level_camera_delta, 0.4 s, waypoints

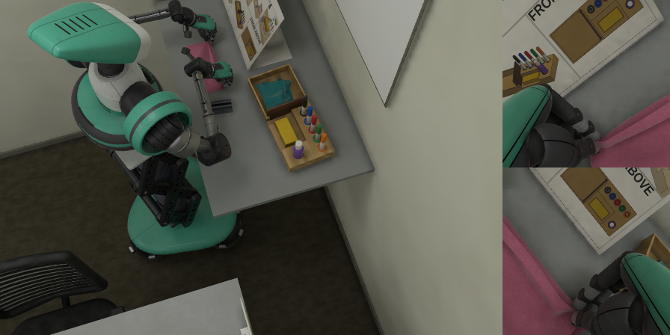R -187 1728 1140, 0 100 -1, 81 0 59, 0, tips 15 39 125, 21 53 126, 5 52 126, -13 47 122, -28 49 109. L -245 1727 1338, -1 100 -1, -96 -2 -28, 0, tips 16 -43 125, 22 -55 127, 2 -47 124, -13 -47 121, -28 -49 109. Base. Camera 1761, -4 92 40, 100 4 0

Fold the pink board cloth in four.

R523513506500500500500t506546472i497474487m500485492r500500500l500500500 L524513507501500499500t506458474i497530486m502508495r500500500l500500500 B500500500
